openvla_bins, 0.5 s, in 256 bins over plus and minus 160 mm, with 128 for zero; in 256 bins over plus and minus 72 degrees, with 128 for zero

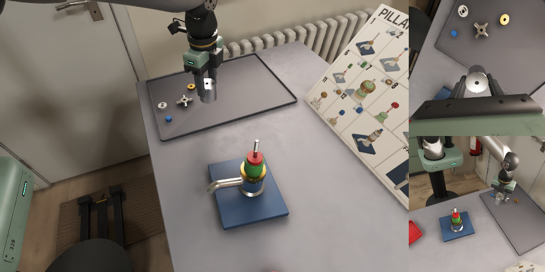R 8 -137 635, 9 64 76, 53 -67 51, 48. Base. Camera 530, -9 -64 -76

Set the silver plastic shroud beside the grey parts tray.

126 146 173 128 128 128 87 128 128 128
